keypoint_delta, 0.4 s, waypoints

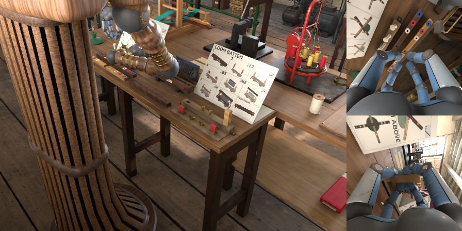R -115 809 1820, 72 23 66, 65 -55 -52, 26, tips 0 -23 174, 19 -12 173, -3 22 174, -17 14 172. L -353 729 1906, 0 100 0, 55 0 -83, 23, tips 0 22 179, 21 0 178, 0 -21 178, -21 0 178. Base. Camera 1821, 1 57 82, 100 -1 0

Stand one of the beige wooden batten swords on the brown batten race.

R500504501511489492492508507t498527481i471531478m521471478r523466482 L500500501502500495497500503t500500500i500500500m500500500r500500500 B500500500
